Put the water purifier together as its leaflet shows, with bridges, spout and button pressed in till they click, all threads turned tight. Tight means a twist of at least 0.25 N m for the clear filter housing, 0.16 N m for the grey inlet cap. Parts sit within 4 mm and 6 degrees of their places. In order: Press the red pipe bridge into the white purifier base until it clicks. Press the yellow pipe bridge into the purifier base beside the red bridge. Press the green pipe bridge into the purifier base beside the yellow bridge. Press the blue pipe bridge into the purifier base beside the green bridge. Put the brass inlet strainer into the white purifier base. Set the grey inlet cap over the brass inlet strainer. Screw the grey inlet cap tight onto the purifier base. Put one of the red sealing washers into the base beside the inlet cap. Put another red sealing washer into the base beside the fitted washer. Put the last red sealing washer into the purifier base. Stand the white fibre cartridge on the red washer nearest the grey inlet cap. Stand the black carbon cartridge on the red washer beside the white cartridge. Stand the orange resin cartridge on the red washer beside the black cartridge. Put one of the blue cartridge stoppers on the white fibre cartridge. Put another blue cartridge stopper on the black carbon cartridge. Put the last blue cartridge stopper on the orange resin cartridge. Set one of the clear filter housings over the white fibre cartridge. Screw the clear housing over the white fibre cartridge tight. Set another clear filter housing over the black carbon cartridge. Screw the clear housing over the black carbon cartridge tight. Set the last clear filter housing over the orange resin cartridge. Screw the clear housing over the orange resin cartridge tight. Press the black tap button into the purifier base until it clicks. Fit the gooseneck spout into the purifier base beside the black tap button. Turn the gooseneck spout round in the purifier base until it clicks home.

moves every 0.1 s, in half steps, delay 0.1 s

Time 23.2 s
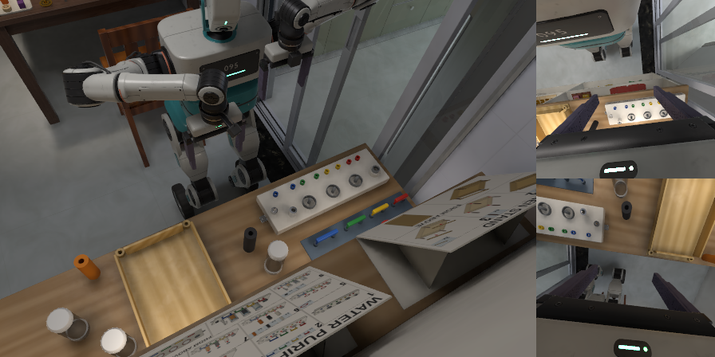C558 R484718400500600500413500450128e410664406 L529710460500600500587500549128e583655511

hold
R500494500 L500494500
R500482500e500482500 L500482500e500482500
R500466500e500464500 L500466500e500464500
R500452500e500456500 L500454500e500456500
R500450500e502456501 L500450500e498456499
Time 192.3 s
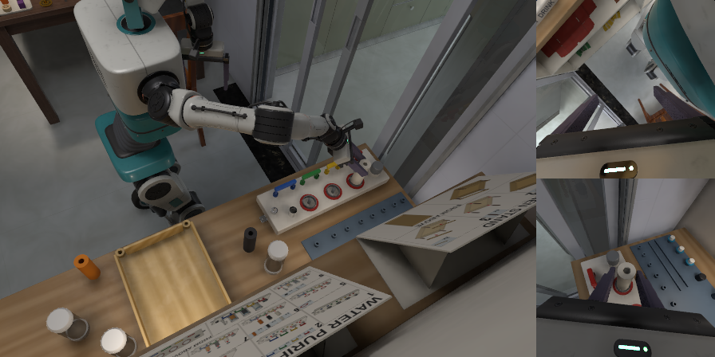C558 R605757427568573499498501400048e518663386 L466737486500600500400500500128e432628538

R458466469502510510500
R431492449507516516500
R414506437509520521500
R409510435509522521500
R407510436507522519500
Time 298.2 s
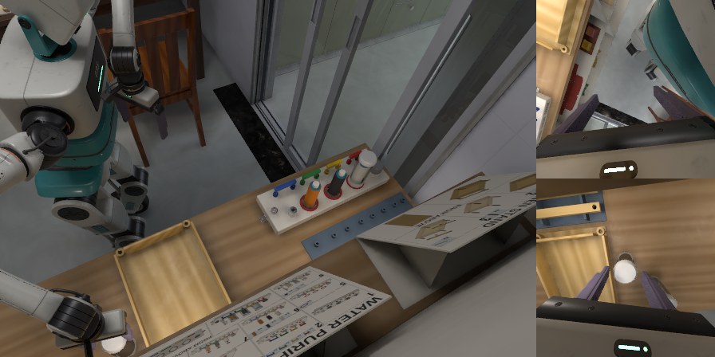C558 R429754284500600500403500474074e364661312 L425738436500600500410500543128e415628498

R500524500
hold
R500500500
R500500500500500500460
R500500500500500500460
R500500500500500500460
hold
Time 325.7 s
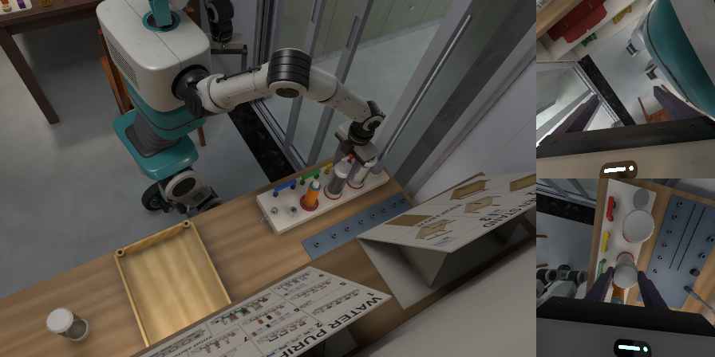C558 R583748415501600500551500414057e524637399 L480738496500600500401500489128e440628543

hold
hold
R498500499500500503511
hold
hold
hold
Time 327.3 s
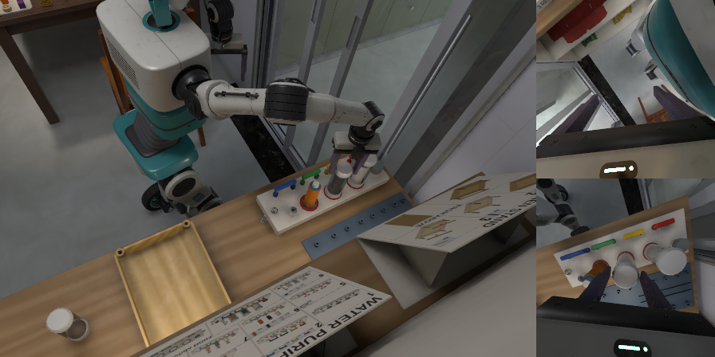C558 R583748414500600500599500516068e523646385 L480738496500600500401500489128e440628544

R500500500500394500500
R499500502500394500500
R500500500500394500500
R500500500500394500500
R500500500500394500500
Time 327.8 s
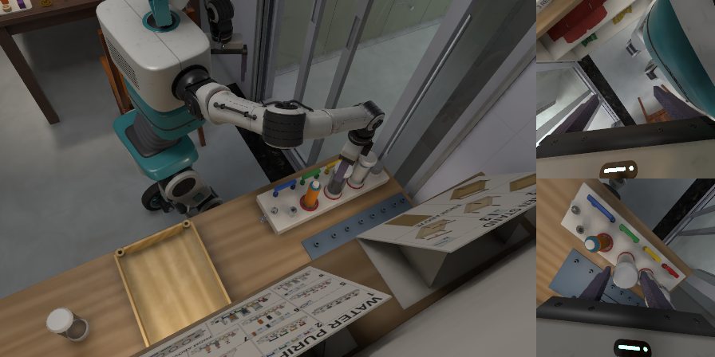C558 R583748414500600500540500592068e523655377 L480738496500600500401500489128e440628544

R500500500500394500500
R500500500500394500500
R500502500500394500500
R500500500500394500500
R500500500502394501500
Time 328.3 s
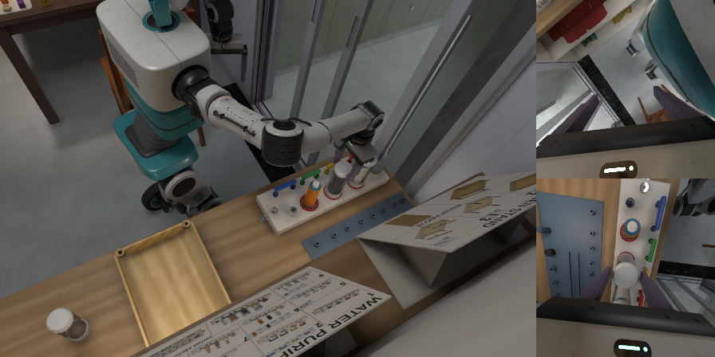C558 R583748414500600500444500583068e523663372 L480738496500600500401500489128e440628544

R499500502502392501500
R500500500500392500500
R500500500500398500500
R500500500500412500500
R500500500500434500500
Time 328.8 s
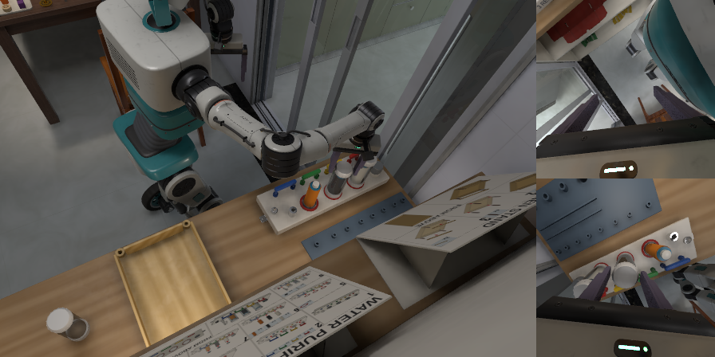C558 R583748414500600500400500497068e523669370 L480738496500600500401500489128e440628544

R498502499500466500500
R500500500
hold
R500500500500500500483
hold
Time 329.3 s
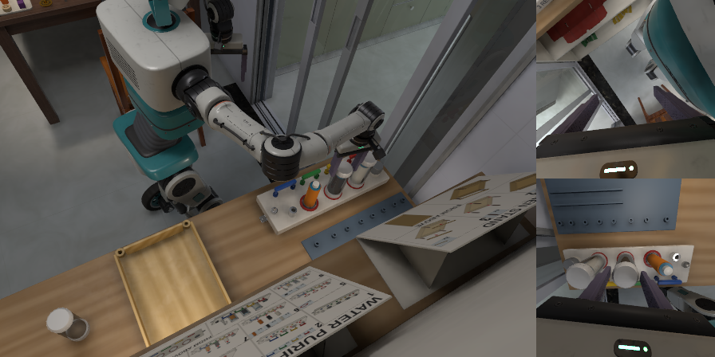C558 R583748414500600500406500467068e523671369 L480738496500600500401500489128e440628543

hold
hold
hold
hold
R498500499500512500500
R498500499500540500494
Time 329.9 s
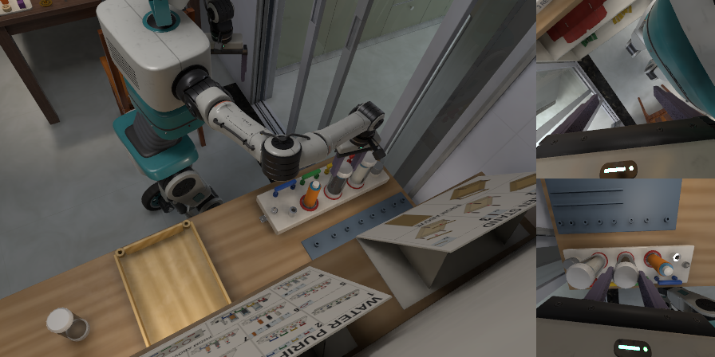C558 R583748414500600501406500467057e523671369 L480738496500600500401500489128e440628543

R498500499499568502500
R500500500499588502500
R498500499499598502500
R498500499500602500500e498470511
R498500499500604500500
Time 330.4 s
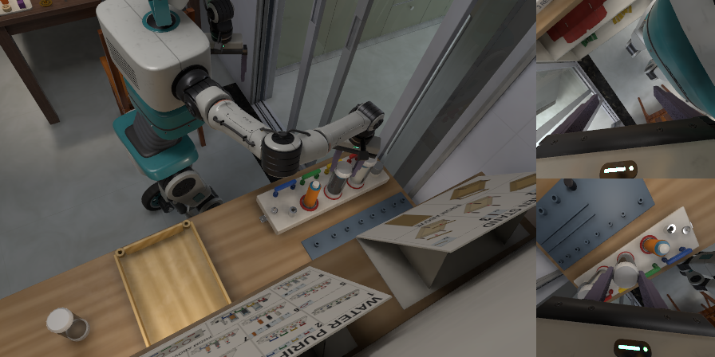C558 R583748414501600500405500531057e523668370 L480738496500600500401500489128e440628543

R498500499500604500500
R498500499500604500500
R498500499500604500500
R498500499500604500500
R498500499500602500500
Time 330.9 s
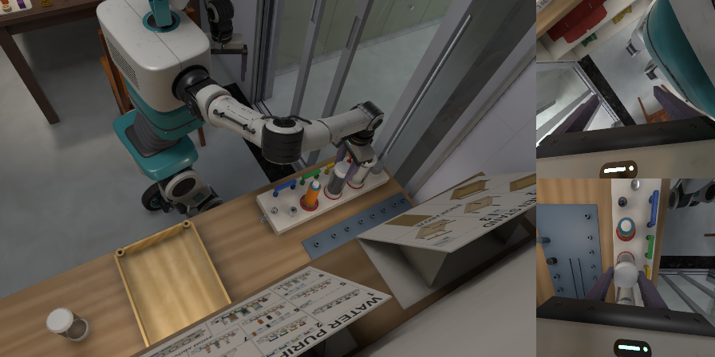C558 R583749414501600500473500596057e523660374 L480738496500600500401500489128e440628544

R498500499500602500500
R498500499500604500500
R498500499500604500500
R498500499500604500500
R498500499500604500500
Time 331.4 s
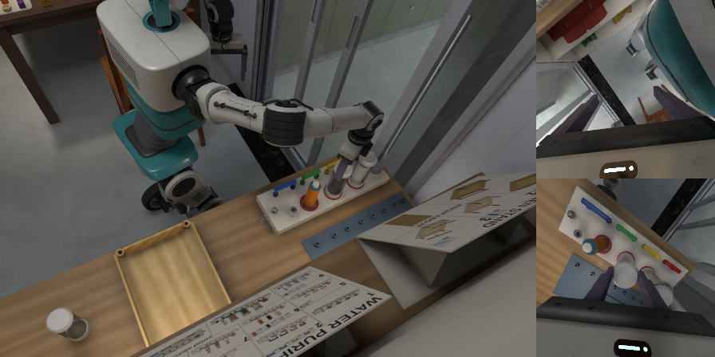C558 R583749414500600500564500577057e523652379 L480738496500600500401500489128e440628543

R498500499500602500500
R498500499500602500500
R498500499500604500500
R498500499500604500500
R498500499500604500500
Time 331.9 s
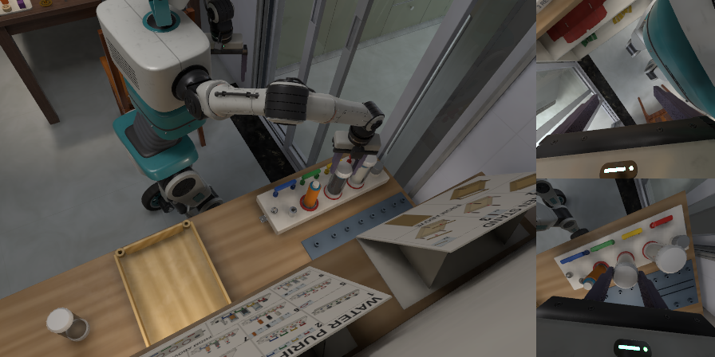C558 R583749414500600500600500490057e523644387 L480738496500600500401500489128e440628543

R498500499499598502500
R498500499499586502500
R498500499499564502500
R498500499499534502500
R498500499500516500500
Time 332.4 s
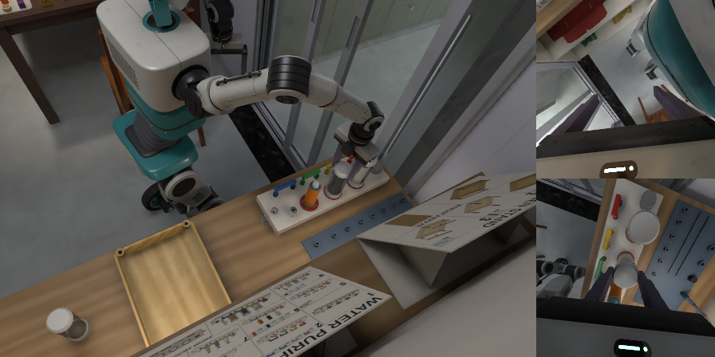C558 R583749414500600500562500422058e524638397 L480738496500600500401500489128e440628543

hold
R500500500
R500500500500504500510
R499500502500502500500
R497500500499500502500
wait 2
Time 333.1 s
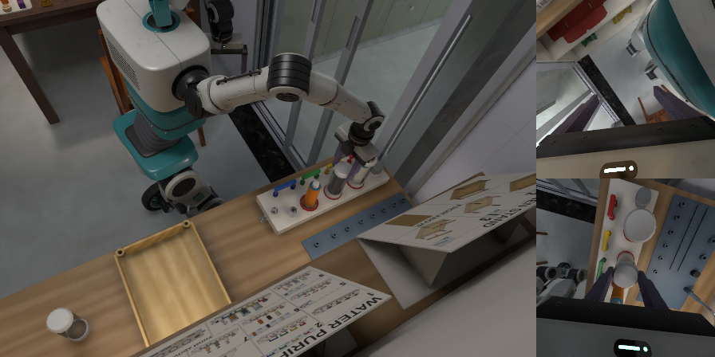C558 R583749414499600500559500419061e524638398 L480738496500600500401500489128e440628544

R500500500
hold
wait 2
R500480500
R498460499500496500507
R494456495501486498500
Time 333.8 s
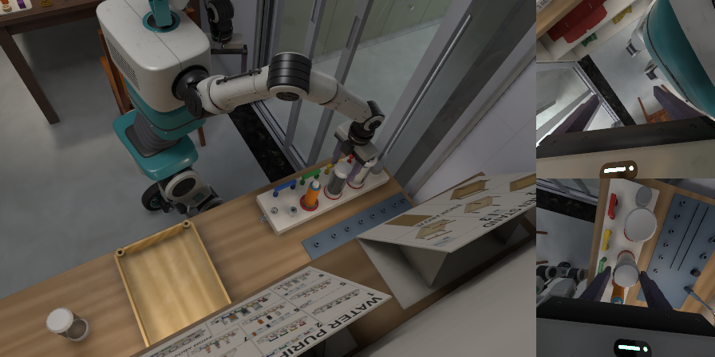C558 R582747414499600499558500419067e523637398 L480738496500600500401500489128e440628544

R486466488500472500500
R479480482500456500500
R473492477500444500500
R468498473502436501500e469514444
R465498470500432503500e466528429
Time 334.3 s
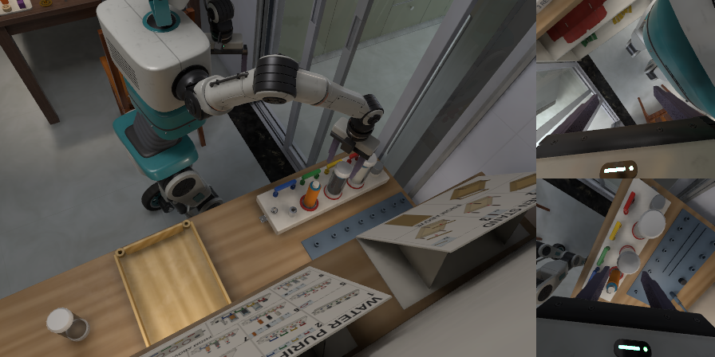C558 R578739411500600500581500441074e516635391 L480738496500600500401500489128e440628544

R465498470500430500500e464528435
R467496471500432500500e464520450
R465496473500432500500
R465496473499430502500
R465496470499430502500
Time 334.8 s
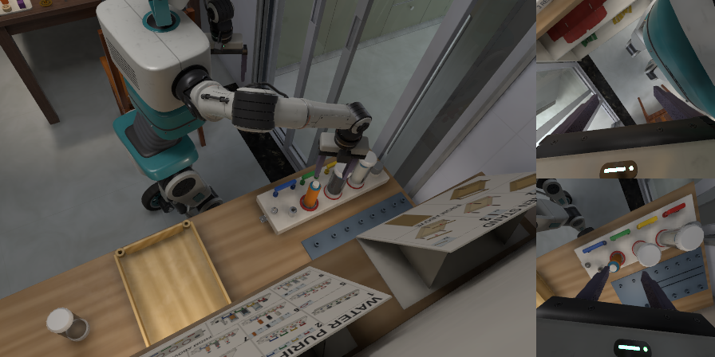C558 R569739403500600500600500503074e505641375 L480738496500600500401500489128e440628544

R465496470500432500500
R467496471500432500500
R468498473500434500500
R473498477500442500500
R477498480499454502500
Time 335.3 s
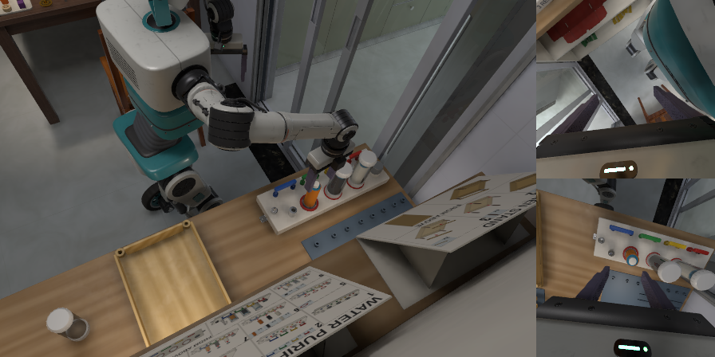C558 R559738395500600500578500563074e494645367 L480738496500600500401500489128e440628544

R482498484499466502500
R489498491500478500500
R494500495500490500500
R498500499
hold
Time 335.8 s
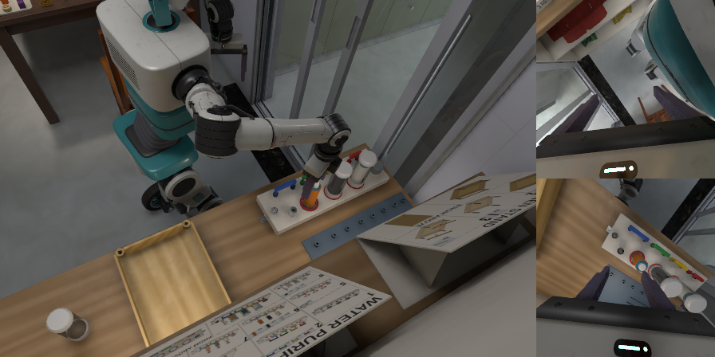C558 R555737391500600500557500582074e489646365 L480738496500600500401500489128e440628544

hold
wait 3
R502500501
hold
hold
hold
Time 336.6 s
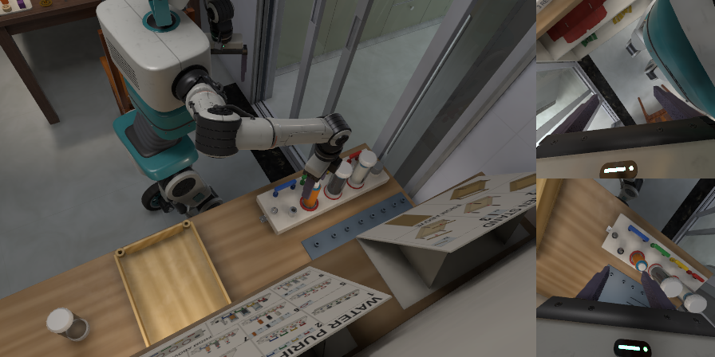C558 R555737391500600500557500582074e489646365 L480738496500600500401500489128e440628543

B498500498
B491500493
B481500485
B471501476
B462501469
R497500497 B454501462
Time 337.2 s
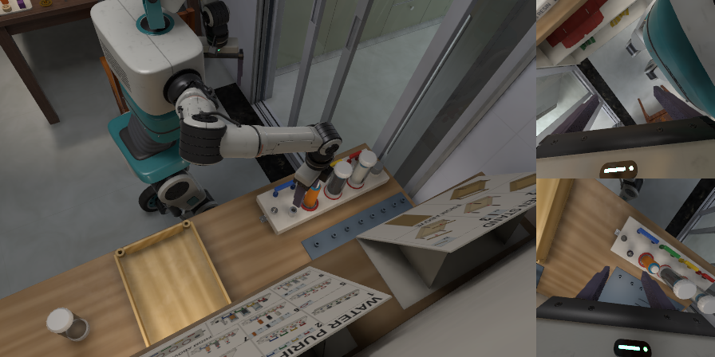C558 R547737382500600500561500579074e479646358 L476738489500600500400500493128e437628538

R497500497 B447502457
B441503452
L498500499 B437503448
B434503445
B433504444
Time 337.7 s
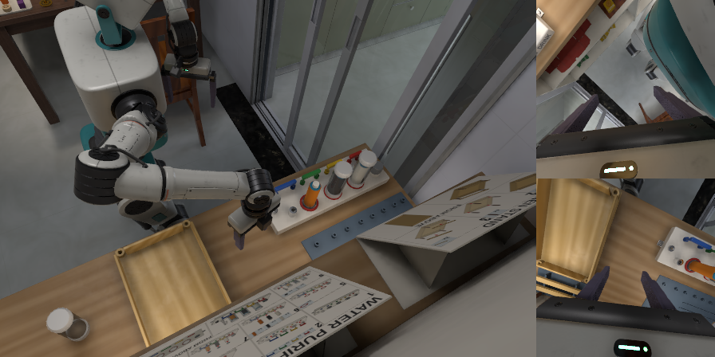C558 R506737346500600500573500568074e435646334 L454738464500600500400500510128e425628519

B433504445
B434503446
B437503448
B441503451
B447503456
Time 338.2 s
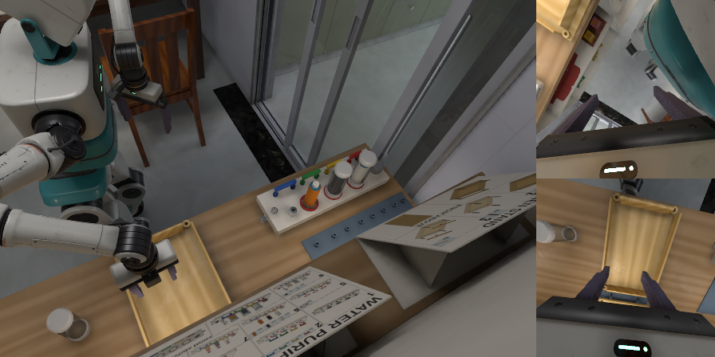C558 R448737312500600500586500551074e377646315 L423738438500600500405500530128e405628498

B453502461
L502500501 B461501468
B470500475
B480500483
R506500502 B490500491
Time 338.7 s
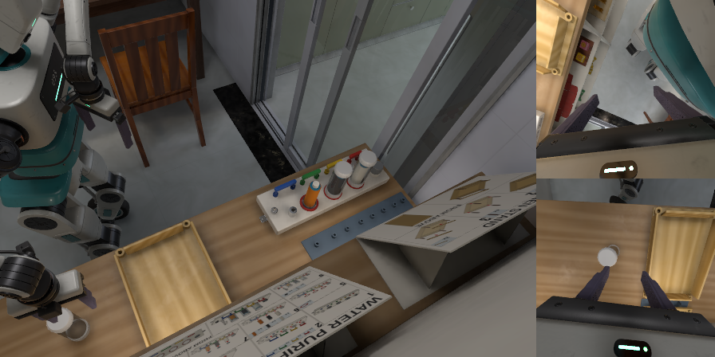C558 R407737297501600500592499539074e337646310 L399738425501600500410500543128e390628487

hold
hold
L502500501
hold
hold
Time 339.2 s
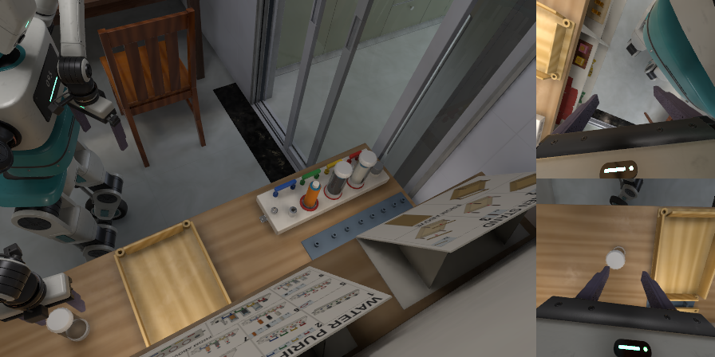C558 R403737296500600500593500538074e333646309 L397738424500600500410500545128e389628486

hold
hold
R496506499500492500500
R492510501500482500500
R489516501500472500500
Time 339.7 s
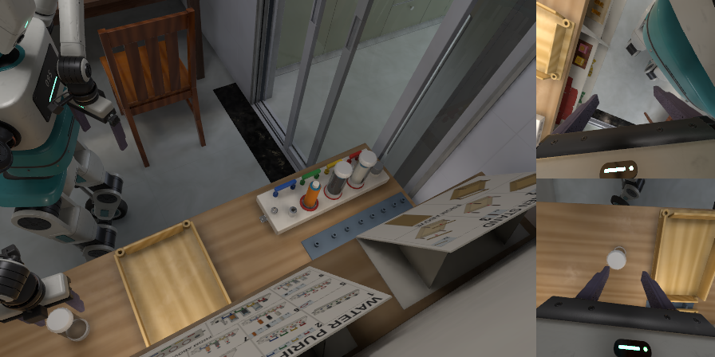C558 R402738296500600500591500541074e333646309 L397738424500600500411500545128e389628486

R486520498500468500500
R486520498500466500500
R486520498500466500500
R484520500500466500500
R483518498500466500500
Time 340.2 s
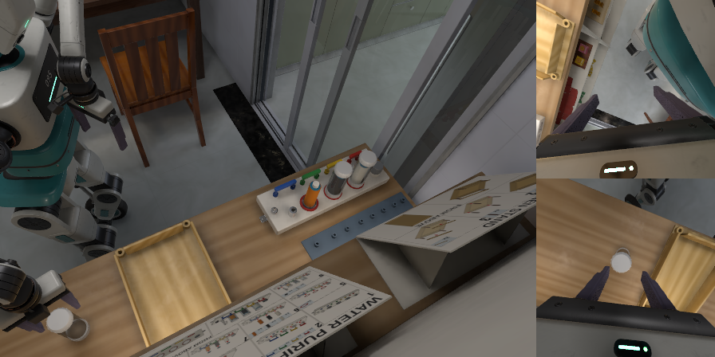C558 R399743296500600500574500567074e329649308 L397738424500600500411500545128e389628486

R486518498500466500500
R486520498500468500500
R487516500500474500500
R492510501500480500500
hold
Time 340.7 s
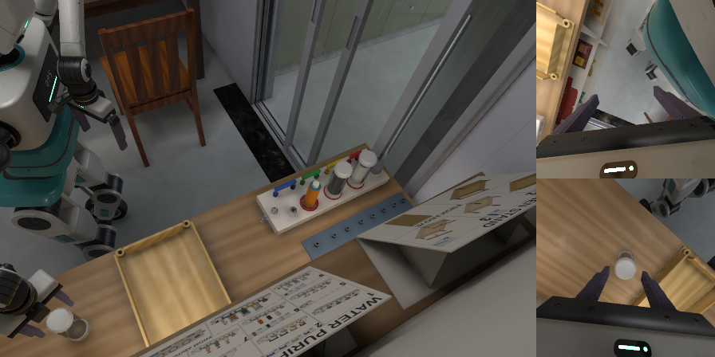C558 R395748295500600500552500585074e326652308 L397738424500600500411500545128e389628486

R500502500
R500500500500500500500
hold
R500502500
R500520500
R501540498
R501546498
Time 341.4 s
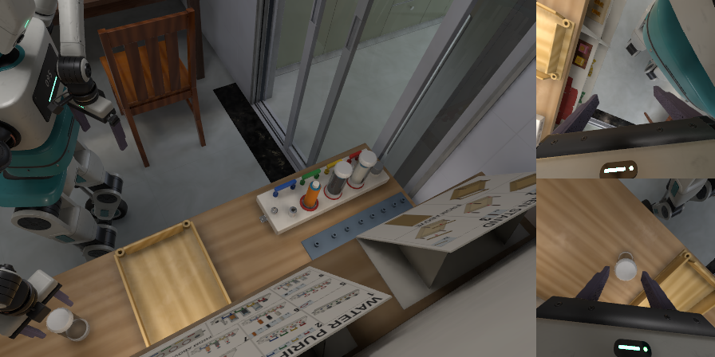C558 R394750295500600500550500587074e327652308 L397738424500600500411500545128e389628486

R501540498
R500524500499500502500
hold
hold
R500500500500500500460
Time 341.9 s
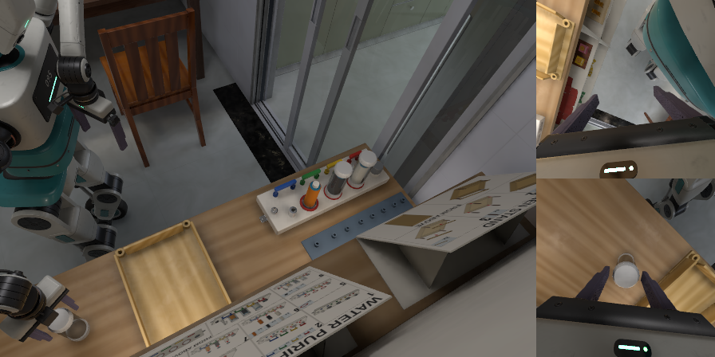C558 R395759295499600500550501587074e330654305 L397738424500600500411500545128e389628486

R500500500500500500460
R500500500500500500460
hold
R500500500500500500460
R500500500500500500490
R500500500500500500490
R500500500500500500490
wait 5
R500478500501496498500
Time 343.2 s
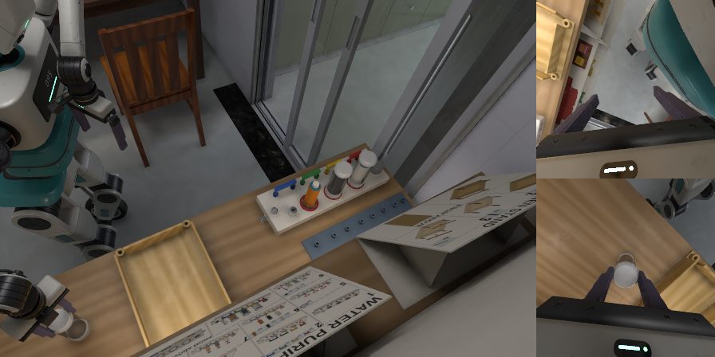C558 R395759295499600500550501587056e330654305 L397738424500600500411500545128e389628486

R499456502501490498500e478498510
R500442503500474500500
R500436506500456500500
R502428507502442501500
R503420508502434501500
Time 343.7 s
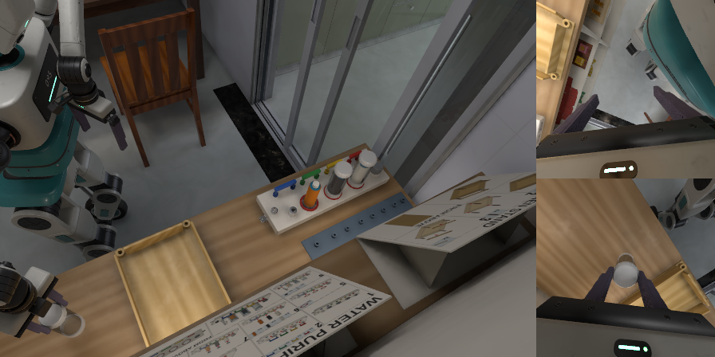C558 R395745296500600500526500597056e325653308 L397738424500600500411500545128e389628486

R503416508500432500500
R502414507500430500500
R501414508500428500500
R503414508500430500500
R503416508502430501500
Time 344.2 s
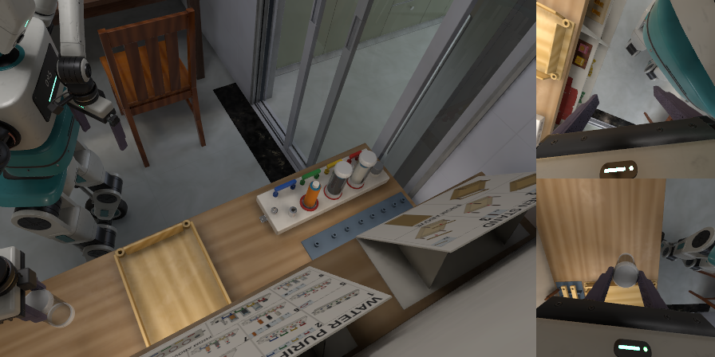C558 R395722298500600499461501592056e321654309 L397738424500600500411500545128e389628486

R503418508502432501500
R502428507500440500500
R500442506500450500500
R502458504502464501500
R503472503502478501500e508494499
